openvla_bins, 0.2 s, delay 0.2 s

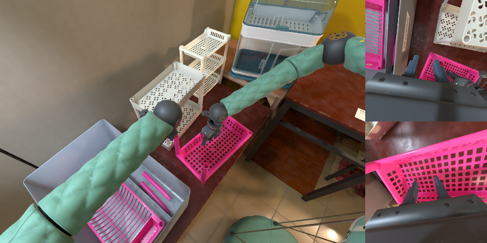R 131 105 909, -15 70 70, 73 -40 55, 40. L -75 68 692, -14 43 89, 62 -66 42, 38. Base. Camera 904, -3 -58 -82

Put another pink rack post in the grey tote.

128 128 128 128 128 128 93 137 123 132 128 127 129 89 128 128 128
